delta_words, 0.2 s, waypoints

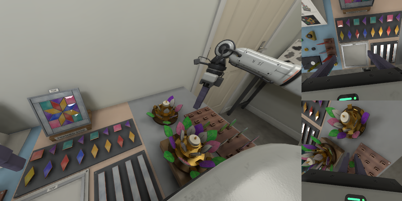R 236 355 366, -20 95 -22, 64 30 71, 20. L -366 259 47, 0 100 0, 90 0 45, 128. Base. Camera 478, 0 66 75, 100 0 0

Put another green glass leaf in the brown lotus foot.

R right 17 near 19 tipaway 5 ccw 20 tipright 3 L right 0 B500500500
